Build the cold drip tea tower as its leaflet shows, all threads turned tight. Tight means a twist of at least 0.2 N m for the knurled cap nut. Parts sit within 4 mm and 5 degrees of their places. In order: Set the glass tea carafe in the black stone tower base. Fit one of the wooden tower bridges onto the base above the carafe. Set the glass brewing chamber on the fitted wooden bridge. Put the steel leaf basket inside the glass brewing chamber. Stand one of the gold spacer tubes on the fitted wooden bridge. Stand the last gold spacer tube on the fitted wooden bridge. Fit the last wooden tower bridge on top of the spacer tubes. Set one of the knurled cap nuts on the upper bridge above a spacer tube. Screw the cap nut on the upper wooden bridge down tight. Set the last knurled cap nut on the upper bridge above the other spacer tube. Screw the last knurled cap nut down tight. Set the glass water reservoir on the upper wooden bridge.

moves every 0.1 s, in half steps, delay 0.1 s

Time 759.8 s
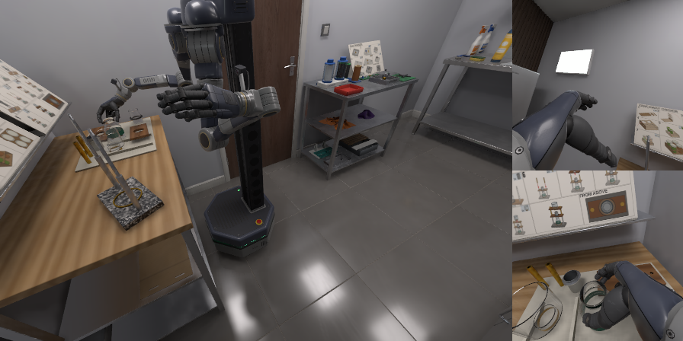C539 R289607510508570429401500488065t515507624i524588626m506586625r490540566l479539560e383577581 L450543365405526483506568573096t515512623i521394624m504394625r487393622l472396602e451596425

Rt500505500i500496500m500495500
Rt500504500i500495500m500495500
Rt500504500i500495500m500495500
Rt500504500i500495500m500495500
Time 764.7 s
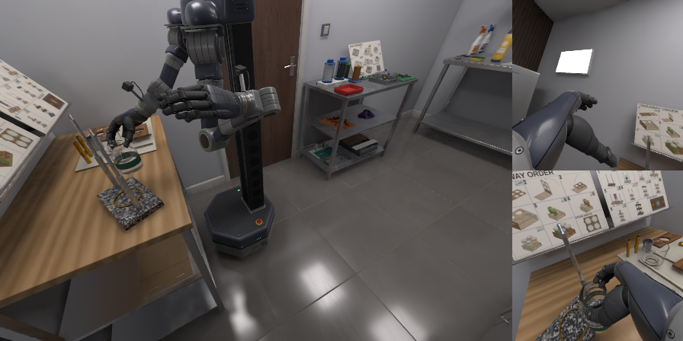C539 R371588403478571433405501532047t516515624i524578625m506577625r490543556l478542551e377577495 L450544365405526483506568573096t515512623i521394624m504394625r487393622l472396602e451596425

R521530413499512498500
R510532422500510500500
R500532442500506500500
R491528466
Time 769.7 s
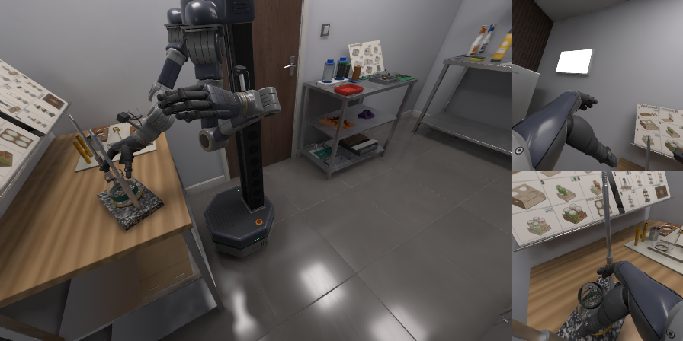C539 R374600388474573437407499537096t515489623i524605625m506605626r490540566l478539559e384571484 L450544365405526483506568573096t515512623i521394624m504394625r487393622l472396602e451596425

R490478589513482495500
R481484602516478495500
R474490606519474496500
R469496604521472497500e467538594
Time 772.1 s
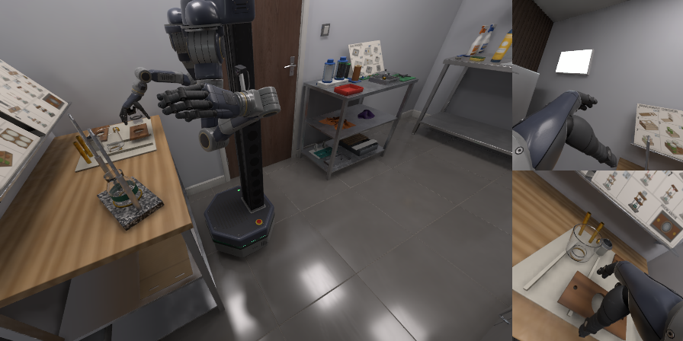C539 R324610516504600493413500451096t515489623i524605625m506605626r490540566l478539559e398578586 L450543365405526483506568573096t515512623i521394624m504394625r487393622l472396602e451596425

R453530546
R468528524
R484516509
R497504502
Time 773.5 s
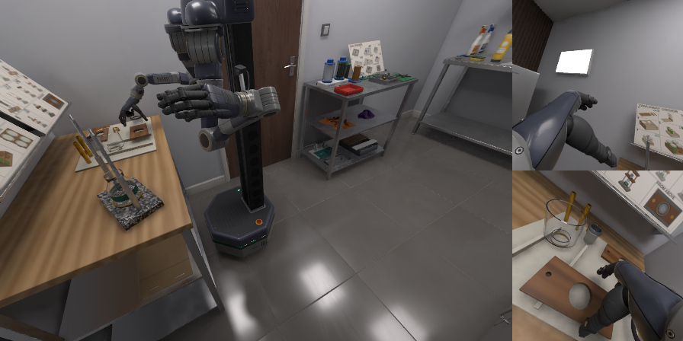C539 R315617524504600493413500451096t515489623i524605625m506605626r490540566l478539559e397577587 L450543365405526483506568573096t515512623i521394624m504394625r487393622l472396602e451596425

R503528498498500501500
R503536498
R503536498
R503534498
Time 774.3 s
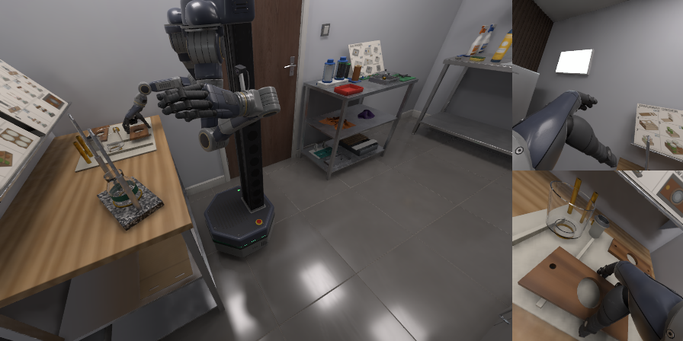C539 R315628523504600493413500451096t515489623i524605625m506605626r490540566l478539559e400581583 L450543365405526483506568573096t515512623i521394624m504394625r487393622l472396602e451596425

hold
Rt500508501i500495501m500496500
hold
Rt500507501i500500501m500496500
Rt500502501i500501500m501500500
Rt501519502i499489502m500491500r500500498l501500499
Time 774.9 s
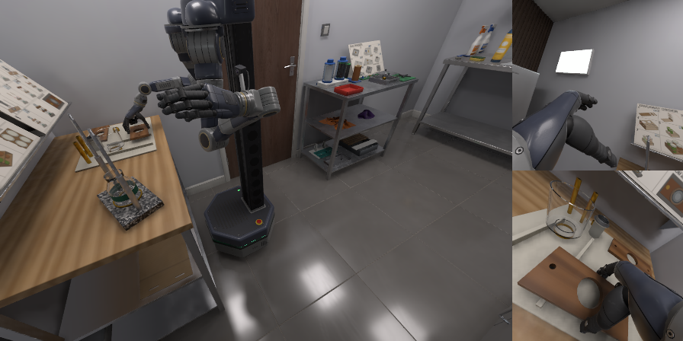C539 R315628523504600493413500451095t515493624i524604625m506602625r490540566l478539559e400581583 L450543365405526483506568573096t515512623i521394624m504394625r487393622l472396602e451596425

Rt502539500i499478503m500482500r500500497l501500497
Rt503553495i499472503m499475499r500500497
Rt503553495i499474502r500500497l501500497
R504496502r500500497
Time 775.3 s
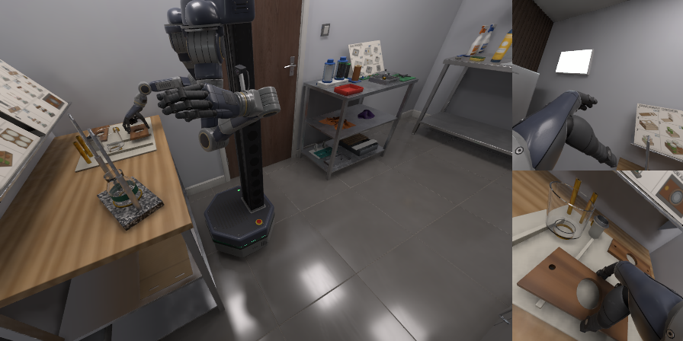C539 R315628523503600492413499451090t515495624i524600626m506599626r490540563l479539556e400581583 L450543365405526483506568573096t515512623i521394624m504394625r487393622l472396602e451596425

R503490501r500500497l501501498
R500482500r500500497l500500498
R501478502
R503482501t502552495r500501497l500500498
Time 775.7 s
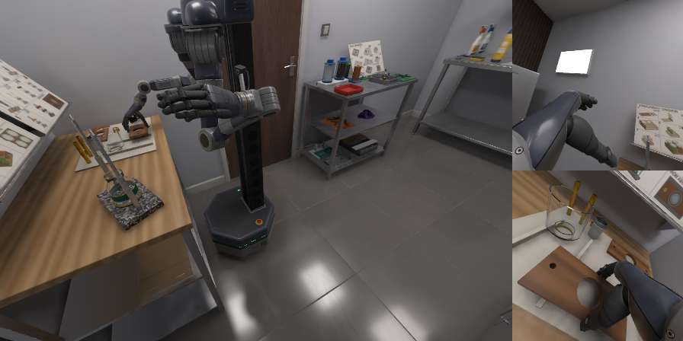C539 R315625524504600493413500451090t515495625i524600626m506600626r490540559l479539554e400580584 L450543365405526483506568573096t515512623i521394624m504394625r487393622l472396602e451596425

Re497494506
hold
Rr499501499l500501499
hold
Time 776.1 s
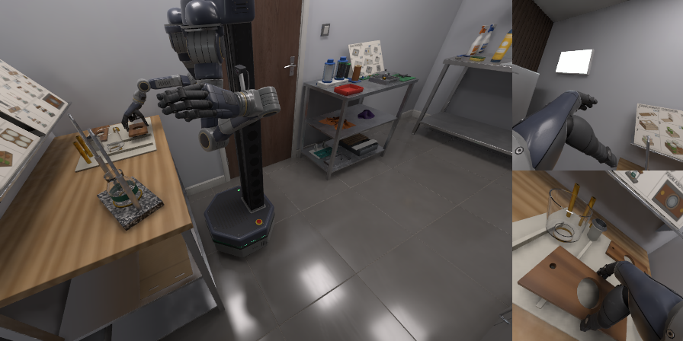C539 R315624523504600493413500451090t515495625i524600626m506600626r490541557l479540552e399579585 L450543365405526483506568573096t515512623i521394624m504394625r487393622l472396602e451596425

R505488497
R513474487r500501499l500501499
R521456473
R525436460
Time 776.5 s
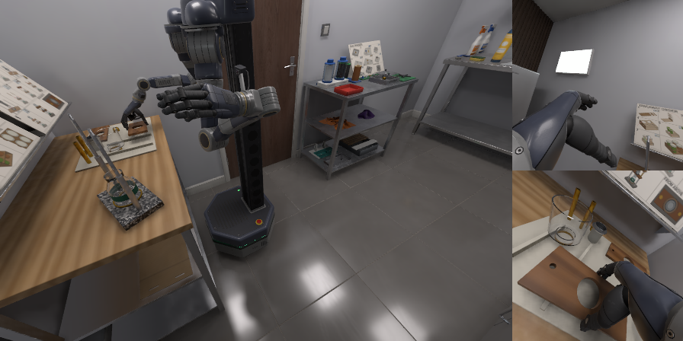C539 R317619520504600493413500451090t515495625i524600626m506600626r490542556l478541551e399579585 L450543365405526483506568573096t515512623i521394624m504394625r487393622l472396602e451596425

R527426447
R524422439
R524424435
R524426430500498500500
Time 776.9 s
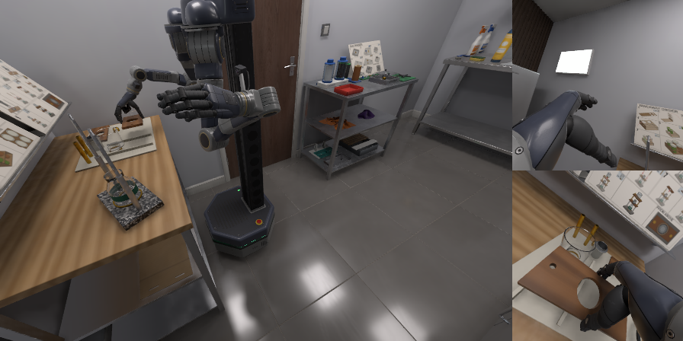C539 R322602507504600493413500451090t515495625i524600626m506600626r490542556l478541551e388579581 L450543365405526483506568573096t515512623i521394624m504394625r487393622l472396602e451596425

R523426428501494502500e410478474
R525428427501490502500e400466468
R525432425503488501500e398460458
R526434422503486501500e402456444
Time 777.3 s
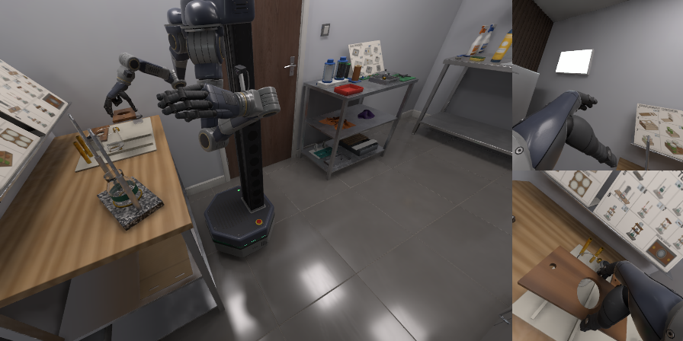C539 R327587491503600495416500446090t515495625i524600626m506600626r490542556l478541551e367573574 L450543365405526483506568573096t515512623i521394624m504394625r487393622l472396602e451596425

R528434421504484502500e409452436
R528436421504484502500e415448427
R529438420504484502500e425446421
R531442419502484503500e437444417
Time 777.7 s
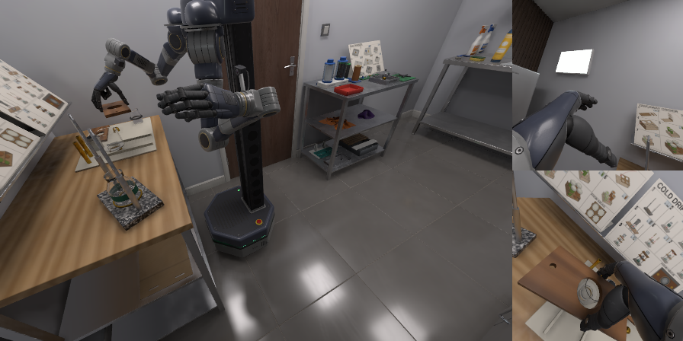C539 R332573473502600498423501436090t515495625i524600626m506600626r490542556l478541551e347561558 L450544365405526483506568573096t515512623i521394624m504394625r487393622l472396602e451596425

R533444418502484503500
R533444418504484502500
R533446418502484503500
R535448417501486502500e480446412
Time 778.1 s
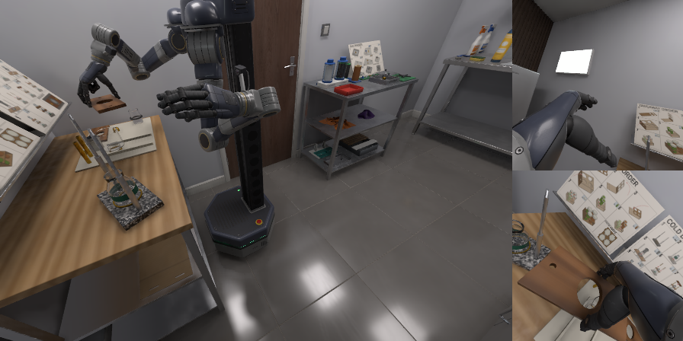C539 R338561454500600501432501427090t515495625i524600626m506600626r490542556l478541551e338549538 L450544365405526483506568573096t515512623i521394624m504394625r487393622l472396602e451596425

R536450416501488502500e489444411
R537452418501490502500e500448409
R539456417e509454409
R541458416498498501500e517456411
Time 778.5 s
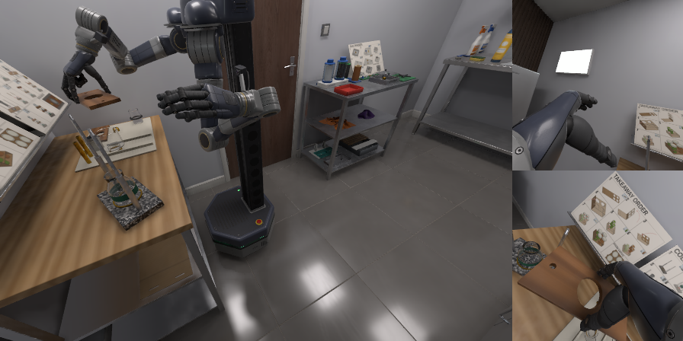C539 R346551434499600503437502422090t515495625i524600626m506600626r490542556l478541551e337537517 L450544365405526483506568573096t515512623i521394624m504394625r487393622l472396602e451596425

R541460416e525456413
R542464415e534460415
R544470414e540460418
R544474414
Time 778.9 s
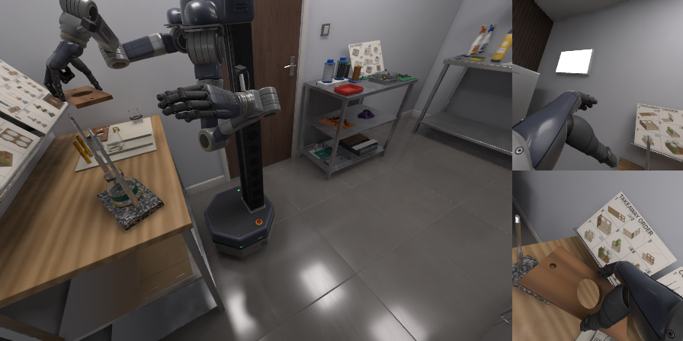C539 R355543414499600503437501422090t515495625i524600626m506600626r490542556l478541551e344527498 L450544365405526483506568573096t515512623i521394624m504394625r487393622l472396602e451596425

R547480414
R549488413
R545498418
R540512426e558484449
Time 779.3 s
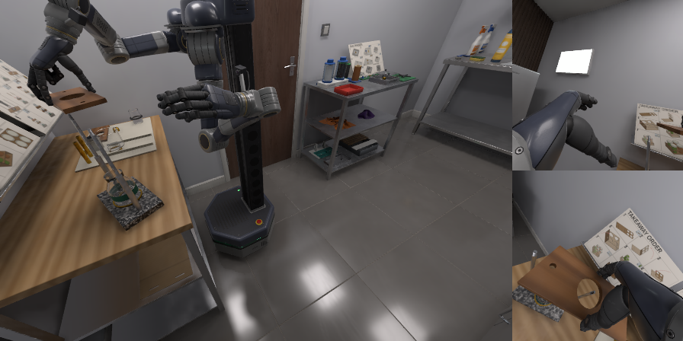C539 R365541394499600503437502422090t515495625i524600626m506600626r490542556l478541551e357521481 L450544365405526483506568573096t515512623i521394624m504394625r487393622l472396602e451596425

R528522442
R517526462
R508522482t501552495m500476499r500501499
R502510496
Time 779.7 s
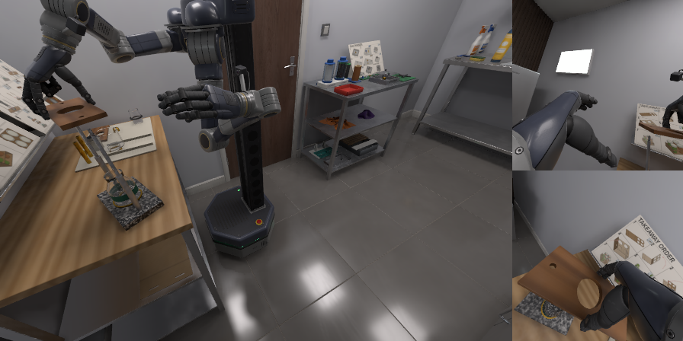C539 R369546384499600503437501422090t515495624i524600626m506600626r490542556l478541551e365521475 L450544365405526483506568573096t515512623i521394624m504394625r487393622l472396602e451596425

hold
hold
hold
hold
hold
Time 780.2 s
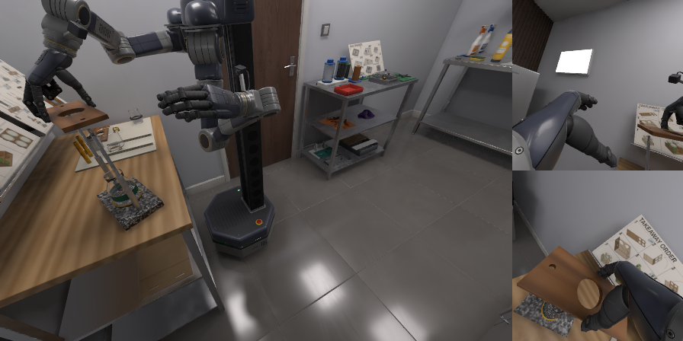C539 R369546384499600502437501422090t514495624i524600626m507600626r490543556l478541551e365521475 L450544365405526483506568573096t515512623i521394624m504394625r487393622l472396602e451596425

R500496504t504551495
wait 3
R501504506500502500500
R501510506501502502500
R501514506501502502500
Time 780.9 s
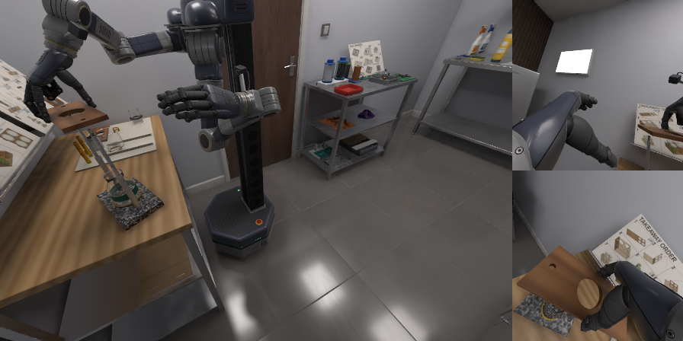C539 R369547384498600503436501423090t514495624i524600626m507600626r490543556l478541551e365522475 L450544365405526483506568573096t515512623i521394624m504394625r487393622l472396602e451596425

R503514505
R500516504t505551495m498475498
R500514504
hold
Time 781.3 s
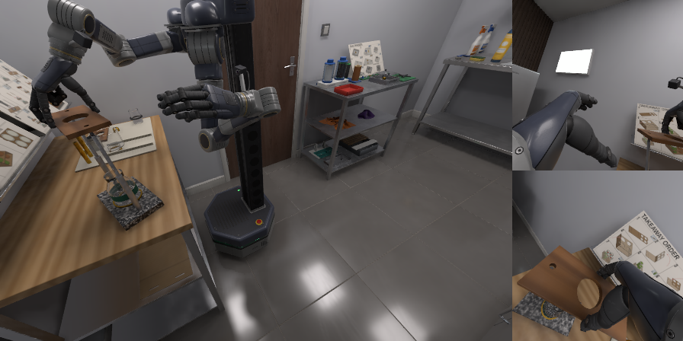C539 R369551384498600503436501423090t516495625i524600626m506600626r490543556l478541551e364524475 L450544365405526483506568573096t515512623i521394624m504394625r487393622l472396602e451596425

hold
hold
hold
R502512503
R502532503
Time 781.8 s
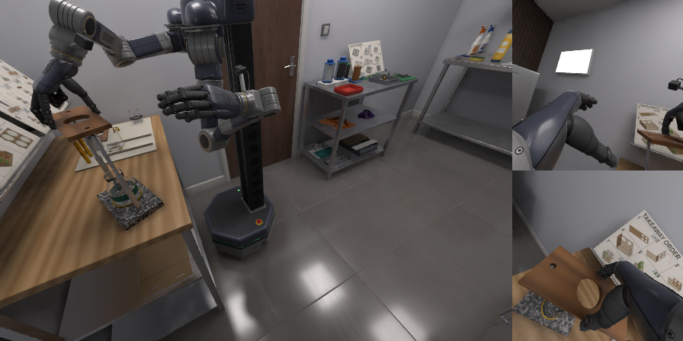C539 R369552384498600503436501423090t516495625i524600626m506600626r490543556l478541551e364525475 L450544365405526483506568573096t515512623i521394624m504394625r487393622l472396602e451596425

R500554504499498498500
R500572504498498497500e488538512
R500580504498498497500t502551495
R500580504
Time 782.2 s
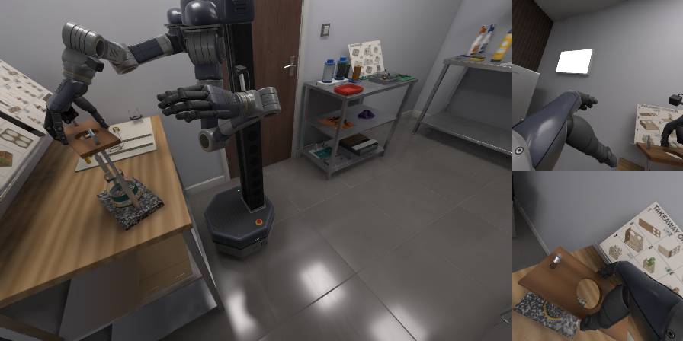C539 R369568384499600502438501422090t516495625i523600626m505600626r490543556l478541551e362533478 L450544365405526483506568573096t515512623i521394624m504394625r487393622l472396602e451596425

R502580503
R502576503
R499558503
R499540503e502514503
